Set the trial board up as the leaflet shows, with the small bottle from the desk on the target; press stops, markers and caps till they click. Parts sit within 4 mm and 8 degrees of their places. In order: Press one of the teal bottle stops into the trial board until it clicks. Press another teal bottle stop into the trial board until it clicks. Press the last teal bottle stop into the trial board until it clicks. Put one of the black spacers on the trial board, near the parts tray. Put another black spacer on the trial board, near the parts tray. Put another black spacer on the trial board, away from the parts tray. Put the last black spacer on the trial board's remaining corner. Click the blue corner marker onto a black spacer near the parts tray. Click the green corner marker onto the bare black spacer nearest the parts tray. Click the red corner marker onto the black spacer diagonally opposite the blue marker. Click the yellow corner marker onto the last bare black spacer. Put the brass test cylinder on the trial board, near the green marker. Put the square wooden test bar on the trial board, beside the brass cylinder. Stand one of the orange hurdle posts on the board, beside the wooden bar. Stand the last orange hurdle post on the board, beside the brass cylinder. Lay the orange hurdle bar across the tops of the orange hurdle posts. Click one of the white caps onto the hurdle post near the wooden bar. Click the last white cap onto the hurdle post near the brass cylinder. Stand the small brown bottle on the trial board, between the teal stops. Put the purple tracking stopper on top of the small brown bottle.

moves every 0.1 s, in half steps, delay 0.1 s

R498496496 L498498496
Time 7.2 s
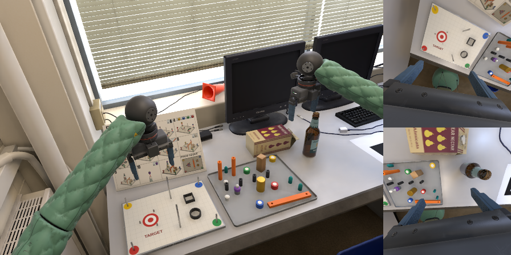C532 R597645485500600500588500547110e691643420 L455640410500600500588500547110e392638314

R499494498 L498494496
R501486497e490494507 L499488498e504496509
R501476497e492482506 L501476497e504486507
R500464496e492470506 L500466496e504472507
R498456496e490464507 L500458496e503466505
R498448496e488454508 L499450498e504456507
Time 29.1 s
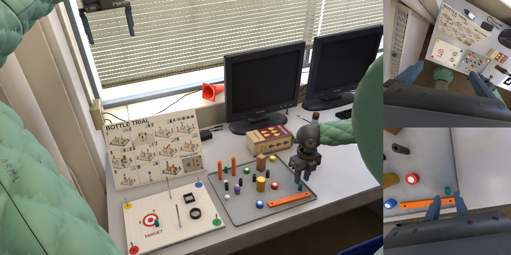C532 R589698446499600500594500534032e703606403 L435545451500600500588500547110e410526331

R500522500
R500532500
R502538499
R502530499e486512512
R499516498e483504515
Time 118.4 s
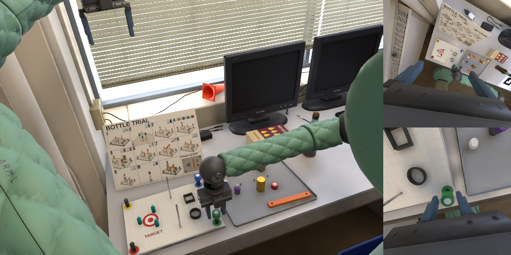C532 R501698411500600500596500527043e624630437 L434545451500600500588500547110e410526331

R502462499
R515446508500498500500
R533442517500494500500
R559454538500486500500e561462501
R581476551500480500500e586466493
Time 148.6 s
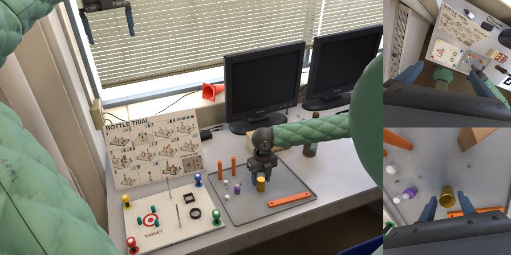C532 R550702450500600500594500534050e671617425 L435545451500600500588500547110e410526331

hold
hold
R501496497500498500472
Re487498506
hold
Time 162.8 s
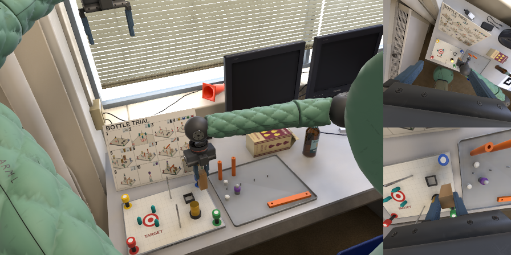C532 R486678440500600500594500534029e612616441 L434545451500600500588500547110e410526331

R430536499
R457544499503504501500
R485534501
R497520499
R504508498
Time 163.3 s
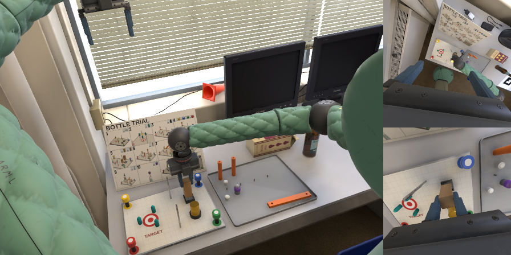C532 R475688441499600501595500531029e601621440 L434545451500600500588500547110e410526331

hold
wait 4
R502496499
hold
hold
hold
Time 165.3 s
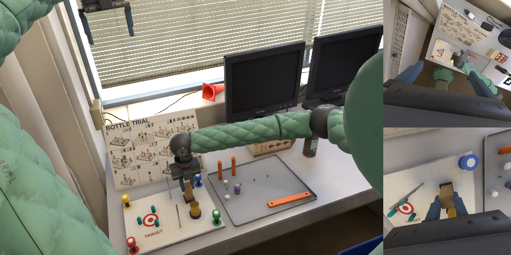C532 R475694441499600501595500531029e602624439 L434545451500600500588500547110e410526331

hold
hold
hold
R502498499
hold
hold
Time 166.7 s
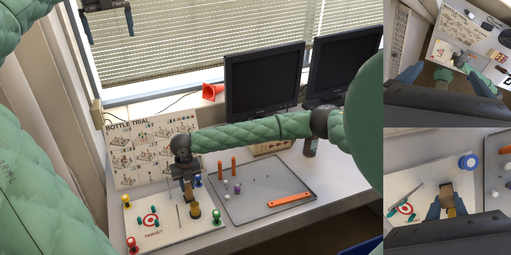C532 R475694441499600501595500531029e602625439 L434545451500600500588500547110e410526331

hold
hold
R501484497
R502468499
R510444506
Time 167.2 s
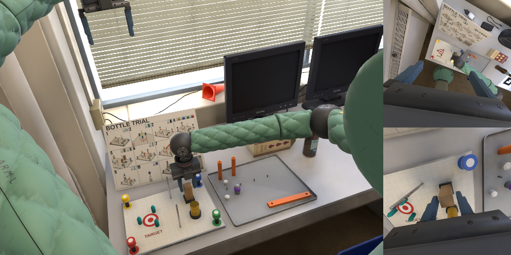C532 R476692441499600501595500531043e602624439 L434545451500600500588500547110e410526331

R521430516499500498497
R545434536e533468508
R571450556500498500500e555474506
R586466569500498500495e571480503
R590478571500496500494e567484500
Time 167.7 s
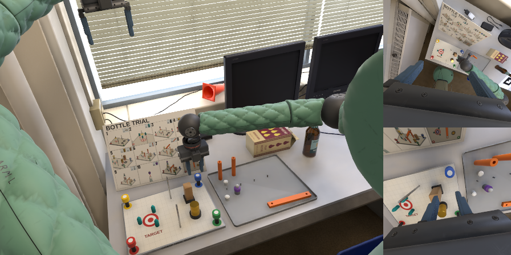C532 R487678450500600501595500532035e611617441 L434545451500600500588500547110e410526331

R588482572
R586488573500498500500
R573506560
R552526541500498500500
R528530520
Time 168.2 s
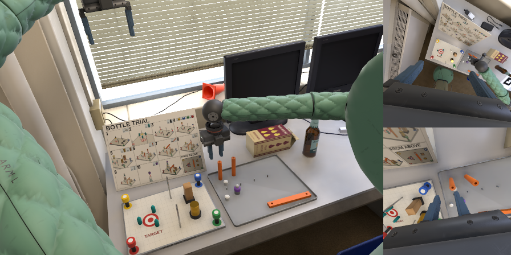C532 R507677468499600500594501534034e630613440 L435545451500600500588500547110e410526331

R507522505
R499510498
hold
hold
hold
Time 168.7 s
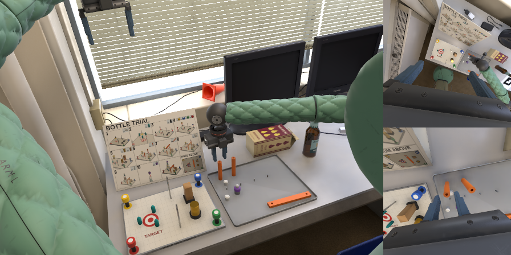C532 R510682470499600500594501534034e633616439 L435545451500600500588500547110e410526331

hold
hold
R496496497
R496496496
hold
hold
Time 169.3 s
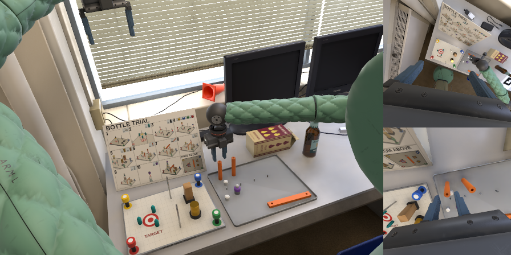C532 R510682470499600500594501534034e633616439 L435545451500600500588500547110e410526331

hold
R499512498e483506502
R499530498
R499548498
R501554497
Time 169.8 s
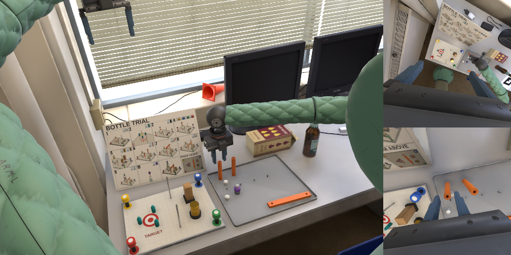C532 R509688470499600500594501534034e632617439 L435545451500600500588500547110e410526331

R501542497
R499524498
R498508496
hold
hold
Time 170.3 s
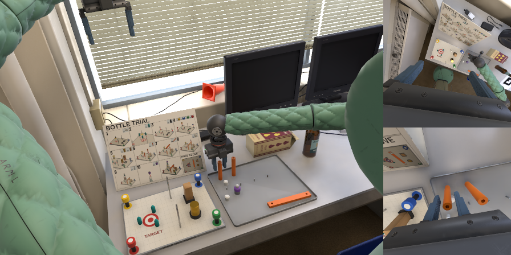C532 R510695470499600500594500534034e632621438 L435545451500600500588500547110e410526331

R499496498500500500473
hold
hold
hold
hold
hold
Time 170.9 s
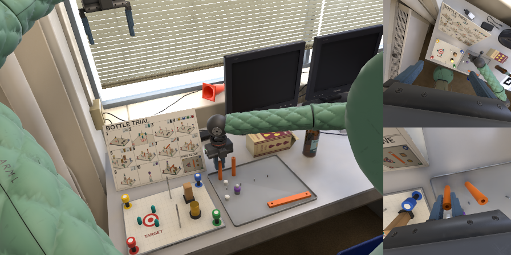C532 R509695470499600500594501534017e632621438 L435545451500600500588500547110e410526331

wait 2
R501480497
R501460497
R496430496e487472509
R489410492
R466402481
R444416468
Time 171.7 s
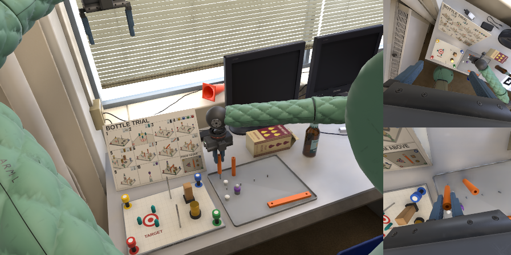C532 R509682469499600501594501534017e632615439 L435545451500600500588500547110e410526331

R419430458
R411446455e408484513
R406458451
R406462451
R402462448
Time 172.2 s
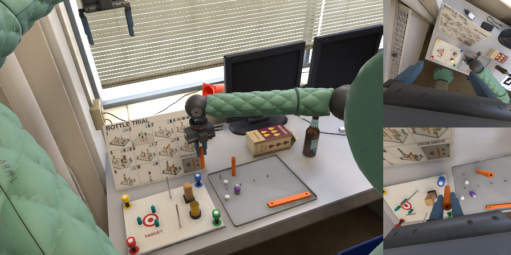C532 R486665458500600500594500534017e610609443 L434545451500600500588500547110e410526331

R405464449e394494497
R405464449e394490495
R409468452e397490491
R421482459
R439496468
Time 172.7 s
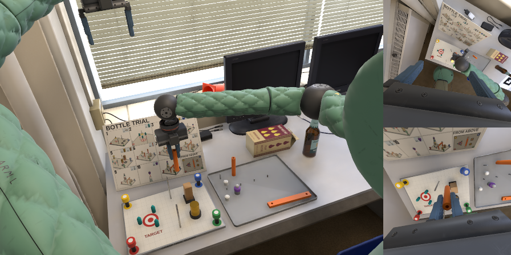C532 R464658447500600500594500534017e591606442 L434545451500600500588500547110e410526331

R469508482
R489512492
R504508498
hold
hold
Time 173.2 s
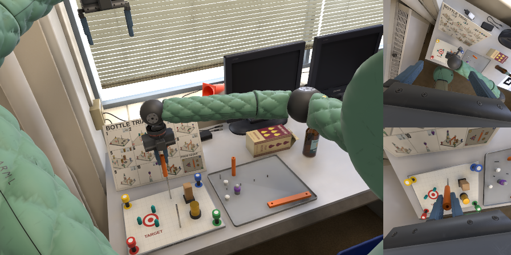C532 R455659443500600500594500534017e583607441 L434545451500600500588500547110e410526331

hold
hold
hold
R503498501
R505498502
hold
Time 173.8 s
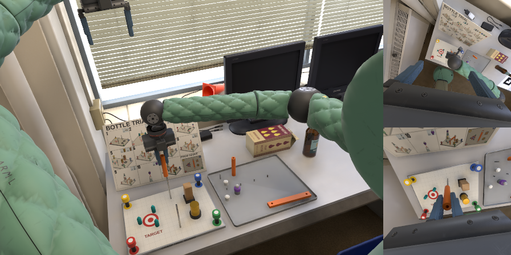C532 R456660443500600500594500534017e583608441 L434545451500600500588500547110e410526331

R504496498
hold
hold
R501498497
R501500497
R501504497
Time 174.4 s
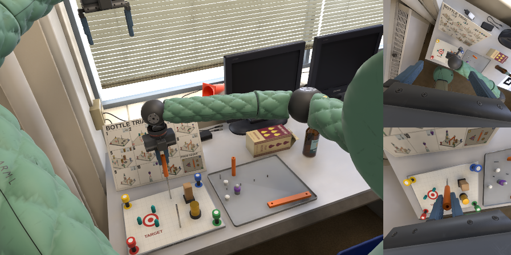C532 R456660443500600500594500534017e583608441 L434545451500600500588500547110e410526331

R502504499
R502506499
R502504499
R502504499
R502504499
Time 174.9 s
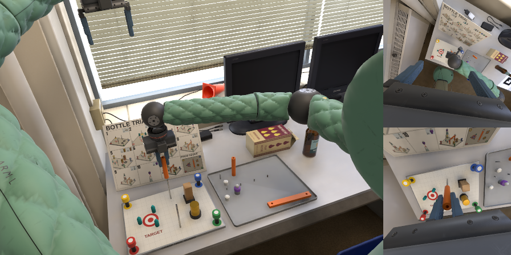C532 R456662443500600500594500534017e583609440 L434545451500600500588500547110e410526331

hold
hold
hold
R502514499
R502534499
R502558499
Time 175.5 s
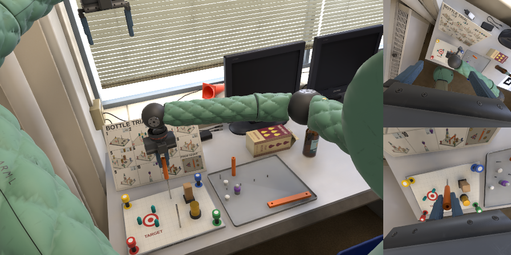C532 R456664443499600500594500534017e583610440 L434545451500600500588500547110e410526331

R502570499e488538490
R502578499e487542488
R502574499e487540488
R502570499
R502560499
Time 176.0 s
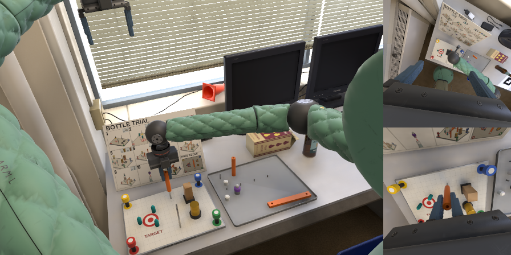C532 R456682443500600500594500534017e583618438 L434545451500600500588500547110e410526331

R502540499
R502522499
R502506499
hold
hold
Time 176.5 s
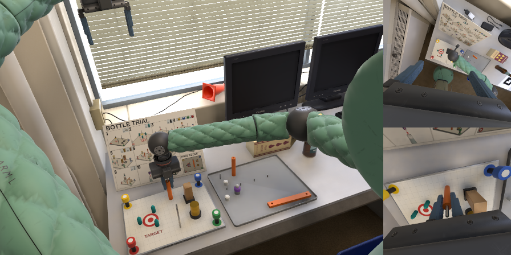C532 R456692443499600500594500534017e582624437 L434545451500600500588500547110e410526331

R502498499500500500514
hold
hold
hold
hold
hold
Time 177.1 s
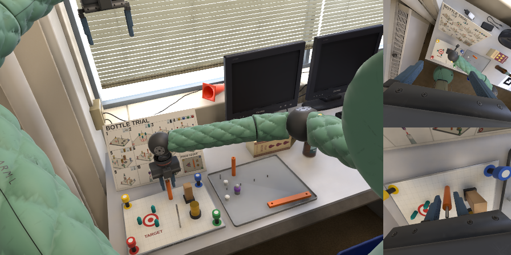C532 R456692443500600500594500534031e582624437 L434545451500600500588500547110e410526331

R501488497
R502474499
R502448499
R502422499e490464507
R506412499
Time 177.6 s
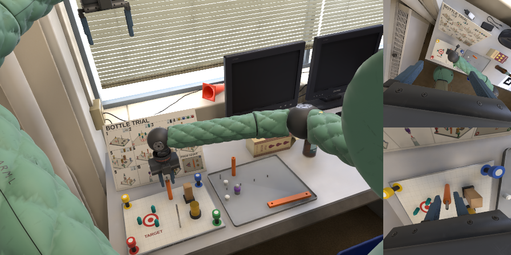C532 R456685443500600500594500534031e583622438 L434545451500600500588500547110e410526331

R515418504
R532444511
R552474523
R575494534
R591500539e573500508
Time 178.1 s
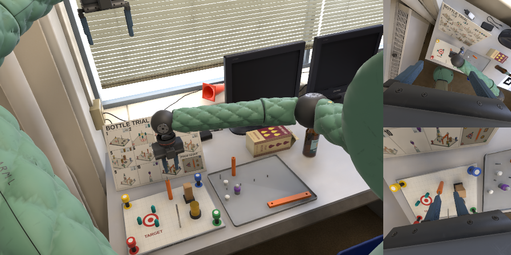C532 R464671447500600500594500534031e589613441 L434545451500600500588500547110e410526331

R600500544
R603498545
R602500543500500500503
R602500543e581498497
R602500543
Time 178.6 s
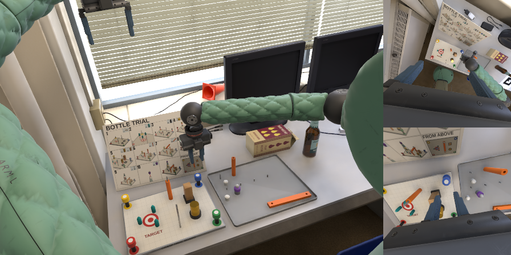C532 R489672458499600500594501534031e613613442 L434545451500600500588500547110e410526331

R600498544
R601500546
R600500544e568496488
R588500537e559492488
R571502529
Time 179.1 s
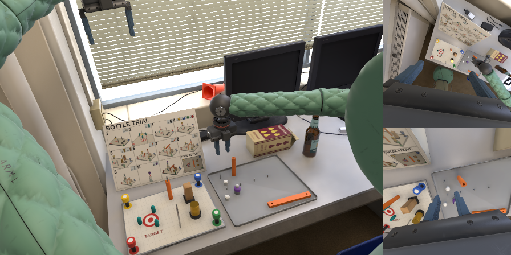C532 R516673470499600500594501534034e637611439 L435545451500600500588500547110e410526331

R548514521
R529534512
R512540505
R504532500
R501516497
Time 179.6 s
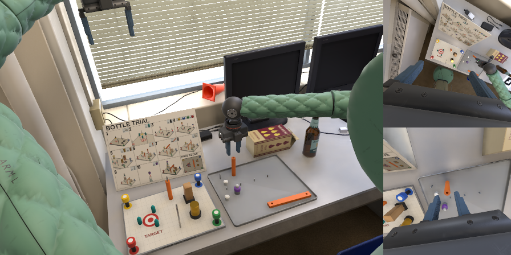C532 R525681475499600500594501534034e646613436 L434545451500600500588500547110e410526331

hold
hold
hold
hold
hold
hold
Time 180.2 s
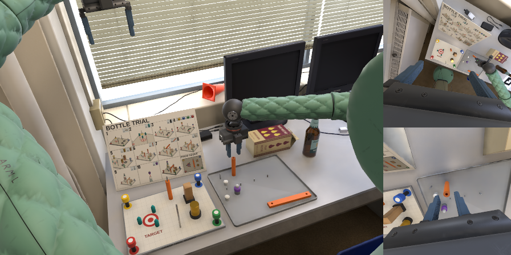C532 R525682475499600500594501534034e646613436 L435545451500600500588500547110e410526331

R496496496
hold
hold
hold
R499512498
R501530497
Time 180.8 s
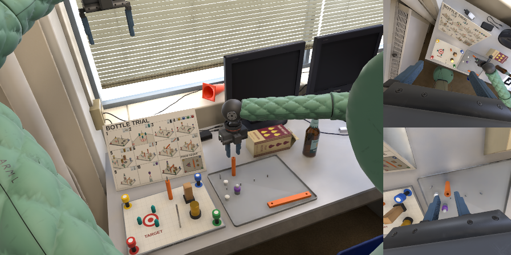C532 R525682475499600500594501534034e646613436 L435545451500600500588500547110e410526331

R501548497
R501554497e479522502
R499542498e479518502
R499522498
R498508496
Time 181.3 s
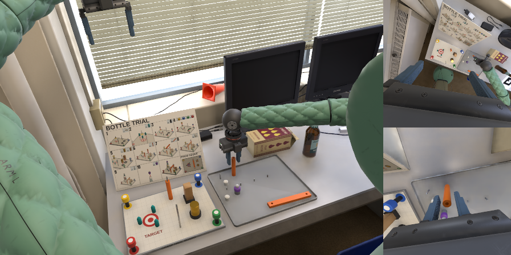C532 R525693475499600500594501534034e645617436 L435545451500600500588500547110e410526331

hold
hold
R499496498500500500473
hold
hold
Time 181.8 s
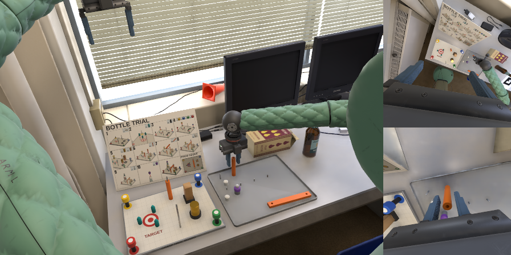C532 R525694475499600500594501534034e645618436 L435545451500600500588500547110e410526331

hold
hold
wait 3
R501480497
R500462496
R498434496
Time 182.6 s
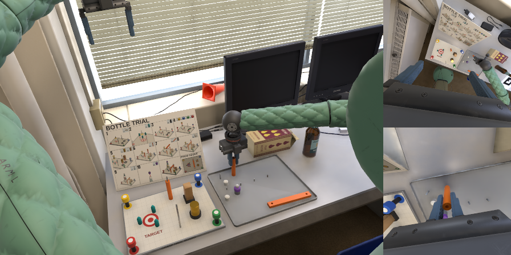C532 R525694475499600500594501534017e645618436 L435545451500600500588500547110e410526331

R494416492
R479410472
R462416452e465472515
R445434436
R436450427
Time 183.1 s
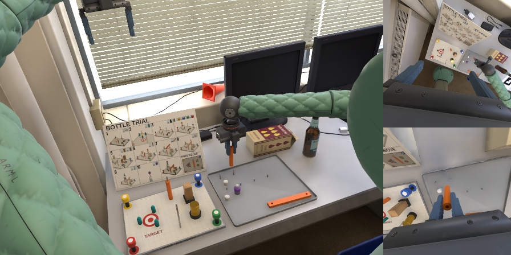C532 R520673468499600501594501534017e642609438 L435545451500600500588500547110e410526331

R433462420
R429466417
R432470418e428500513
R432472418
R432472418
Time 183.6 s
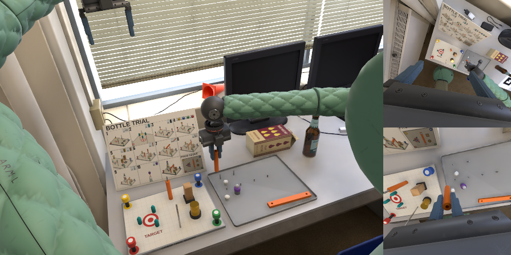C532 R504665450499600500594500534017e630609441 L435545451500600500588500547110e410526331

R429470417
R429470417e416500506
R429472417e411494505
R432472418e411496502
R433472420
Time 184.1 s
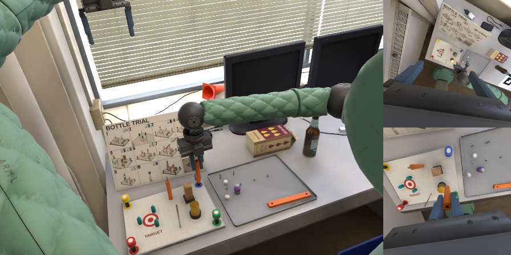C532 R486658429499600500594500534017e611608443 L434545451500600500588500547110e410526331

R432476418500500500500
R436486422
R451508437
R466524459
R486528480
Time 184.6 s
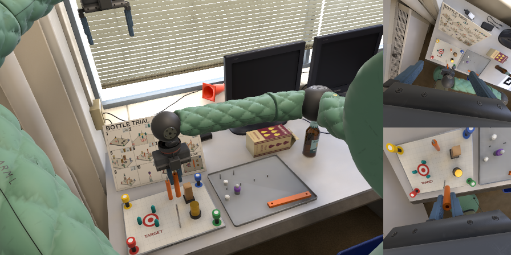C532 R468656409500600500594500534017e589609441 L434545451500600500588500547110e410526331

R497516495
R504508500
hold
hold
hold
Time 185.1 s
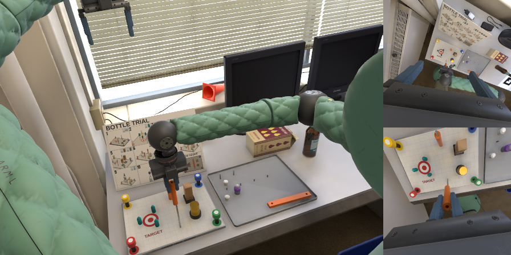C532 R467660407500600500594500534017e588611441 L434545451500600500588500547110e410526331

hold
hold
R504496500
hold
hold
hold
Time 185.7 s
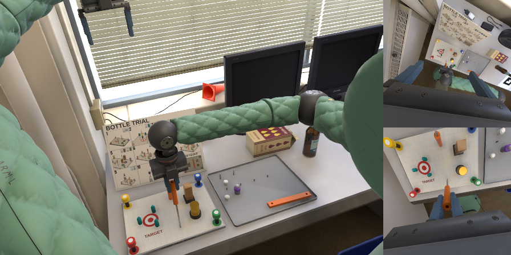C532 R467659408500600500594500534017e589611441 L434545451500600500588500547110e410526331

hold
R501500497
R503502496
R503504496
R503504496
R502504499
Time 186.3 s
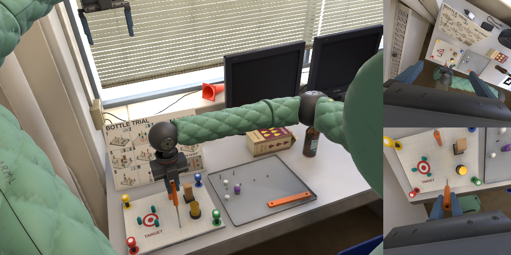C532 R467661407500600500594500534017e589612441 L434545451500600500588500547110e410526331

R502504499
R502504499
R501506497
hold
R502500499
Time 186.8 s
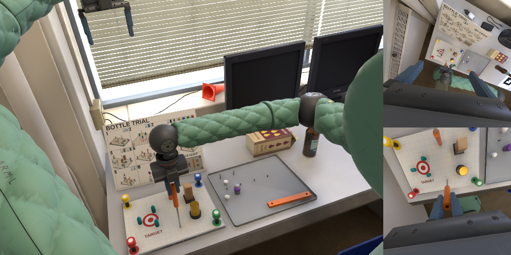C532 R467663407500600500594500534017e589613441 L434545451500600500588500547110e410526331

hold
hold
hold
R501514497e497504499
R501534497e498518496
R502554499e496532493
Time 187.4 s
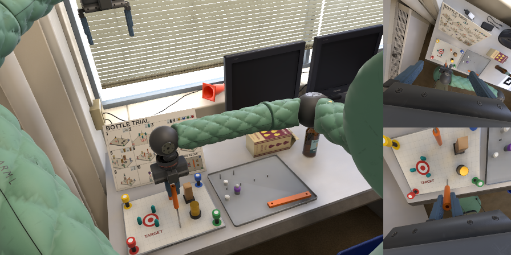C532 R467666407500600500594500534017e589614441 L434545451500600500588500547110e410526331

R502568499
R502576499
R502578499
R502572499
R502560499
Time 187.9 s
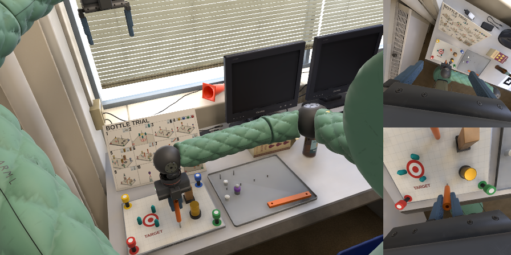C532 R467684407500600500594500534017e589622439 L434545451500600500588500547110e410526331

R502542499e494524492
R500522500e494510496
R502506499
R502500499
hold
hold
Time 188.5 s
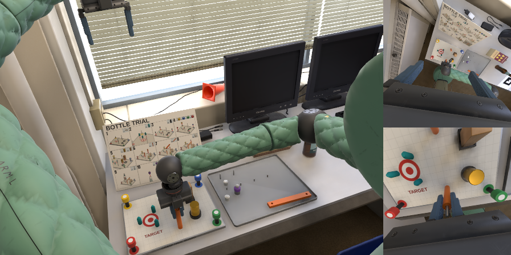C532 R467692407500600500594500534017e590627438 L434545451500600500588500547110e410526331

R502498499
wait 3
R502498499500500500515
R502498499500500500514
hold
hold
